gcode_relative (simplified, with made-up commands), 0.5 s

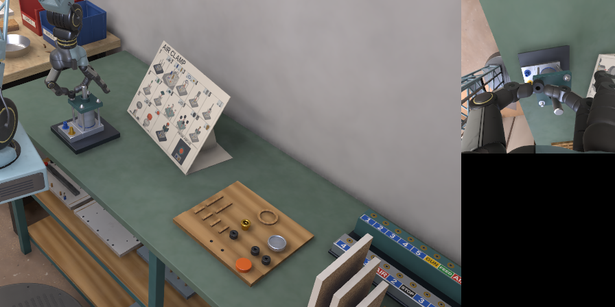R 392 339 166, 0 0 -100, 100 -3 -1, 17, tips 0 -21 158, 30 111 168, 0 19 160, -30 111 168. Camera -99 -1224 1187, 48 63 -61, 84 -54 10

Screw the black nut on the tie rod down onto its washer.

G91 G1 X0.0 Y-0.3 Z0.2 A0.1 B0.4 C11.8 S18.9
M100 (thumb) 0.0 -8.0 4.1
M100 (index) 0.0 0.0 -0.5
M100 (middle) 0.0 12.9 6.1
M100 (ring) 0.0 -0.3 -0.2
